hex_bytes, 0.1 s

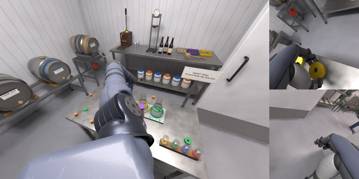R 470 251 -39, 0 100 0, 96 0 27, 96, tips 15 -12 123, 21 106 124, 4 106 125, -13 107 122, -28 104 102. L -49 659 750, 0 100 0, 48 0 -88, 37, tips 15 -21 124, 24 -72 126, 6 -73 125, -10 -40 61, -21 -40 55. Head 75 41. Camera 694, 0 66 75, 100 0 0

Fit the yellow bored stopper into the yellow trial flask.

8008008008008008000008008008008008008008008008008008008008008008007FA86371C8027FE839C578008008008008008008008008008017FF7F4800800800800800
